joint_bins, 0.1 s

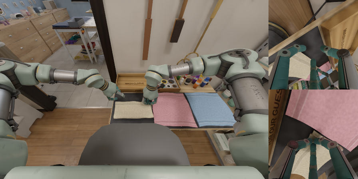R joints 96 27 -110 113 -117 85 61, 434 -95 33, 0 0 -100, -100 0 0, 4, tips 0 -11 146, 9 5 146, -9 5 146. L joints 96 42 -115 117 -120 50 71, 487 106 43, 24 -41 -88, 97 11 22, 46, tips 0 31 146, 27 -16 146, -27 -15 146. Torso joints 270. Base. Head 0 49. Camera 104 0 542, 66 0 -75, 0 -100 0

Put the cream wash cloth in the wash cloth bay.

129 128 129 128 129 129 127 29 128 125 128 131 129 129 125 129 128 130 126 128 127 132 130 126 84 128 129 128 128 128 128 127 128 128 128 128 128 128 128 128
